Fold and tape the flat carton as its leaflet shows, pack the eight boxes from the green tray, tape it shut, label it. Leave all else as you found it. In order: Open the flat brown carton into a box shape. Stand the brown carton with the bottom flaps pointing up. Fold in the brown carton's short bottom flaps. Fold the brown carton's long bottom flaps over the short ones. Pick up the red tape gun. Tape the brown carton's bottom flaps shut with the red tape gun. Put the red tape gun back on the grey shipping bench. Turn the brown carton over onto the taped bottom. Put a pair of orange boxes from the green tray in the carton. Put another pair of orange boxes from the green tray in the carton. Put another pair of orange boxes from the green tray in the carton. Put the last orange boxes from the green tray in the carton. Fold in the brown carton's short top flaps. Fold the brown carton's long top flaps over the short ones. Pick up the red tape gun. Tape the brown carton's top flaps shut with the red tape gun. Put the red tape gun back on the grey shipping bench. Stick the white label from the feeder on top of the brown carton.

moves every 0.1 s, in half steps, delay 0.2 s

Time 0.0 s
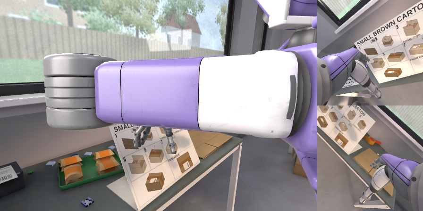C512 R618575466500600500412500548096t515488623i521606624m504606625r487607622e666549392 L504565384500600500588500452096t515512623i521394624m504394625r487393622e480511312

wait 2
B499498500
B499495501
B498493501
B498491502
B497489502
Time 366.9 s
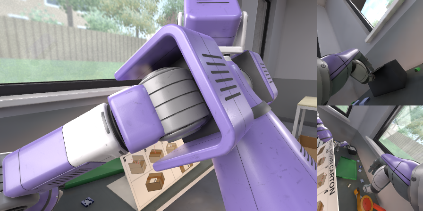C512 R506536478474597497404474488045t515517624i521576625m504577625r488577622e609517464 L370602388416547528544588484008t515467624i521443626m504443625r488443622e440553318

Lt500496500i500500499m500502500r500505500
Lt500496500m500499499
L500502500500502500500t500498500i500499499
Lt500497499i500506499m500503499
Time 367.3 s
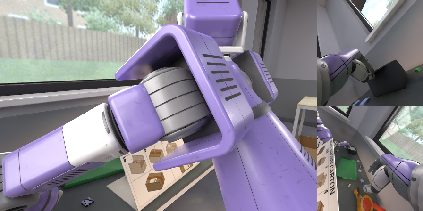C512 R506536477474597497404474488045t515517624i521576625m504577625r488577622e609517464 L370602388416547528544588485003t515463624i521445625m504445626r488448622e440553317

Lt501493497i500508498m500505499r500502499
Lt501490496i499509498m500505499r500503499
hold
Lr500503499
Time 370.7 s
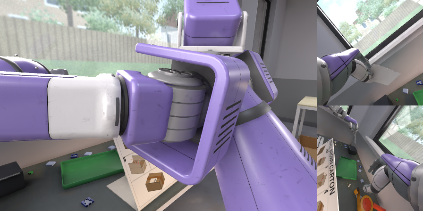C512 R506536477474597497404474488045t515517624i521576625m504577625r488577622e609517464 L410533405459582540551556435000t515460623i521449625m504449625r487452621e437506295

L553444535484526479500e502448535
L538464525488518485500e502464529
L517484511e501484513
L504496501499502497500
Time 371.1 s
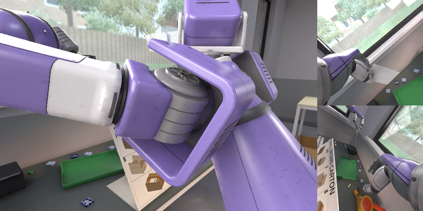C512 R506536478474597497404474488045t515517624i521576625m504577625r488577622e609517464 L423521413480592535543540419000t515461623i521449625m504449625r487453621e437495302

hold
hold
hold
B499498500
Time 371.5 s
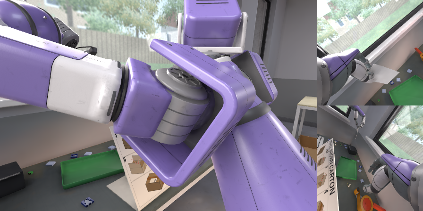C512 R506536477474597497404474488045t515517624i521576625m504577625r488577622e609517464 L424519413483593534542538417000t515461623i521449625m504449625r487453621e437494302

B499495500
B498492500
B497490500
B496487500
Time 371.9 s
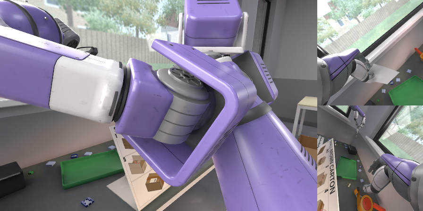C512 R507536478474597497404474488045t515517624i521576625m504577625r488577622e610517465 L426519414483593534542538418000t515461623i521449625m504449625r487453621e439495303

B495484500
B494482500
B493480500
B493478500
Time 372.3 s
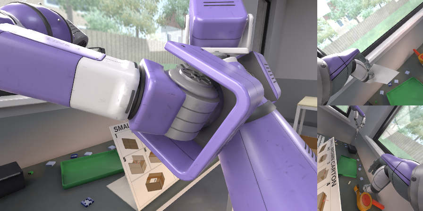C512 R513536482474597497404474488045t515517624i521576625m504577625r488577622e616517469 L431519418483593534542538418000t515461623i521449625m504449625r487453621e444495307

L500500500 B492475500
B492473499
B491471499
B490469500
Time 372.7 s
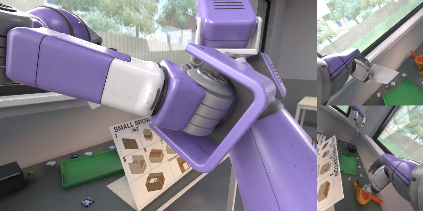C512 R522536488474597497404474488045t515517624i521576625m504577625r488577622e624517475 L440519424483593534542538418000t515461623i521449625m504449625r487453621e453495313

B490467500
B489466500
B489465500
B488463500
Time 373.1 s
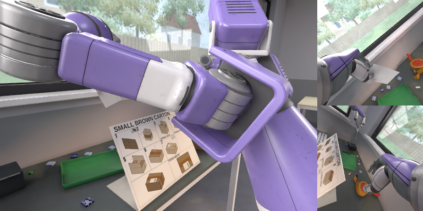C512 R533536496474597497404474488045t515517624i521576625m504577625r488577622e636517483 L452519432483593534542538417000t515461623i521449625m504449625r487453621e465494321

B488462499
B488461499
B488460500
Lt501493498i499508497r500501500 B487460500
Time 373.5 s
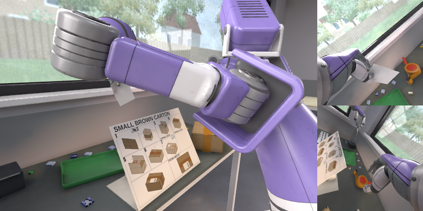C512 R548536506474597497404474488045t515517624i521576625m504577625r488577622e650517492 L466519442483593534542538417000t515461623i521449625m504449625r487453621e478495331

B487459500
B487459500
B487459500
B487459499
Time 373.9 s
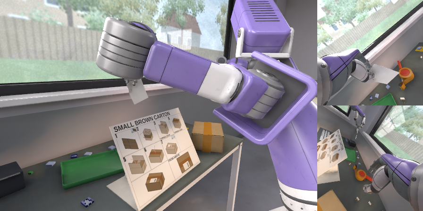C512 R563536516474597497404474488045t515517624i521576625m504577625r488577622e665517503 L481519452483593534542538417000t515461624i521450625m504449625r487454621e493495341

B487459499
B487459500
B487459500
B488461500
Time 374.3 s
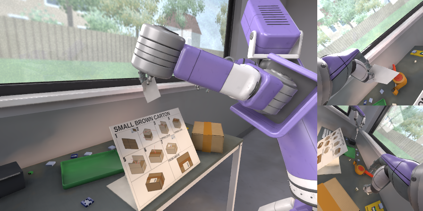C512 R578536526474597497404474489045t515517624i521576625m504577625r488577622e681517513 L496520463483593534542538417000t515461624i521450625m504449625r487454621e508495351

B488462500
B488462500
B488463500
B489465500
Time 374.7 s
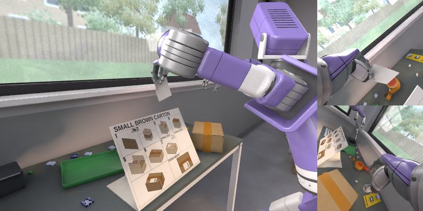C512 R592536536474597497404474489045t515517624i521576625m504577625r488577622e695517522 L510520472483593534542538417000t515461624i521450625m504449625r487454621e523495361

B490467499
B491469499
B491471500
B491472500
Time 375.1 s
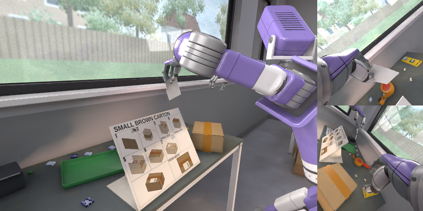C512 R605536545474597497404474489045t515517624i521576625m504577625r488577622e707517531 L523519481483593534542538417000t515461624i521450625m504449625r487454621e535494370

B491474500
B492476500
B493479500
B495481500
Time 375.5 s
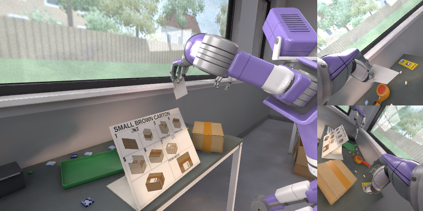C512 R615536551474597497404474489045t515517624i521576625m504577625r488577622e717517537 L533519487483593534542538417000t515461624i521450625m504449625r487454621e545494376

B495484500
B496486500
B496489500
B497491500
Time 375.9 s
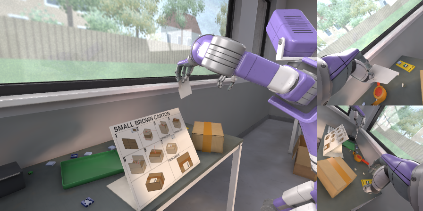C512 R620536555474597497404474489045t515517624i521576625m504577625r488577622e723517541 L539519492483593534542538417000t515461624i521450625m504449625r487454621e551494380

B498494500
B499497500
hold
hold
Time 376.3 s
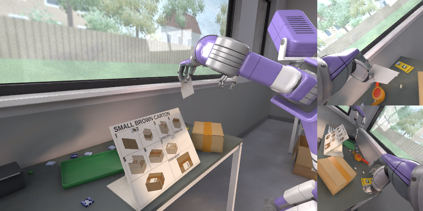C512 R623536557474596497404474489045t515517624i521576625m504577625r488577622e725517543 L541519493483593534542538417000t515461624i521450625m504449625r487454621e553494382

hold
hold
R479512494494504498500 L516522508508506507500
R456524486488508498500 L530546516517512513500
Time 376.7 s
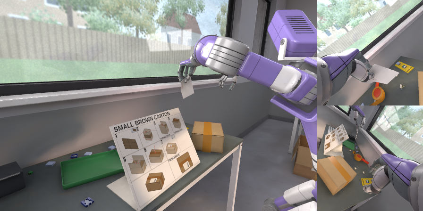C512 R623536557474597497404474489045t515517624i521576625m504577625r488577622e725517543 L541519493483593534542538417000t515461624i521450625m504449625r487454621e553494382

R433538479482514496500 L547574524525520518500
R421544477481516495500 L556584527530524522500
R415546475479518494500 L564590530531526524500
R414548474479518494500 L565592531533528525500
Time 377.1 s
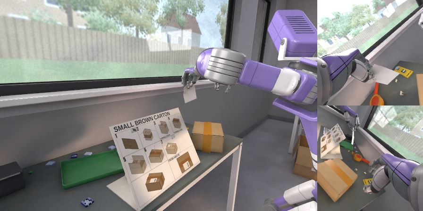C512 R611543553476596488403476500045t515517624i521576625m504577625r488577622e715524548 L549532498477583550526555421000t515461624i521450625m504449625r487454621e551506381

R415548475479518494500 L563590532533526525500e500620513
R417548476479518494500 L561590531533526525500
R421548477481516495500 L559590530531526524500
R428550475482514496500 L553588528526522522500
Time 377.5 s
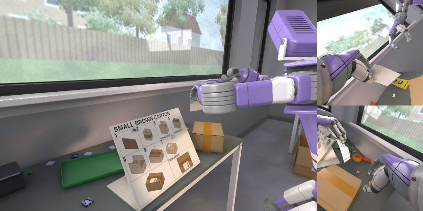C512 R593553547479594475403483516045t515517624i521576625m504577625r488577622e698533551 L563550506476564573500575434000t515461624i521450625m504449625r487454621e551531383

R445556475486512497500e456524497 L540582525515516518500e535600515
R465564479492508499500 L526574522506510513500e525566518
R484568481 L515562518497504509500e514536520
R492568482 L508556514489502507500e504514518
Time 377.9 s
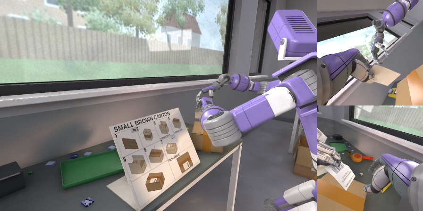C512 R581564542479592467404487526045t515517624i521576625m504577625r488577622e688538551 L572567511478552582482581444000t515461624i521450625m504449625r487454621e557552387

R494554481 L499548502481500506500
R495544479 L495546490476500506500
R497532480 L493542485474500507500
R496528482 L495540485474500507500
